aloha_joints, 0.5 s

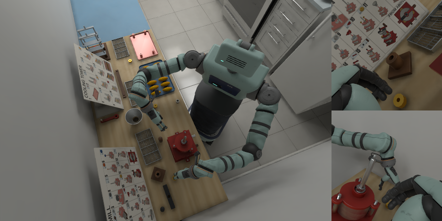R joints 73 59 -17 96 136 -102 34, 535 -161 227, -20 33 -92, 59 79 15, 47, tips 13 10 105, 18 69 105, 3 69 106. L joints 82 31 -37 70 85 -88 33, 682 52 78, -2 -3 -100, -80 60 0, 40, tips 13 -13 105, 17 -65 105, 3 -65 105. Torso joints 148. Base. Camera 743 21 1047, -31 -24 -92, -55 83 -3
[1.438, 0.548, -0.642, 1.222, 1.481, -1.528, 0.567, 0.49, 0.013, -0.013, 0.105, 0.017, -0.065, 0.105, 0.003, -0.065, 0.105, 1.273, 1.030, -0.296, 1.677, 2.368, -1.772, 0.601, 0.58, 0.013, 0.010, 0.105, 0.018, 0.069, 0.105, 0.003, 0.069, 0.106, 0.148, 0.000, 0.000, 0.000]

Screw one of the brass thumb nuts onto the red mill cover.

[1.478, 0.482, -0.662, 1.099, 1.424, -1.480, 0.514, 0.49, 0.013, -0.013, 0.105, 0.018, -0.065, 0.106, 0.003, -0.065, 0.105, 0.853, 1.331, 0.127, 1.944, 2.483, -1.663, 0.646, 0.58, 0.013, 0.010, 0.105, 0.018, 0.069, 0.105, 0.003, 0.069, 0.106, 0.149, 0.000, 0.000, 0.000]
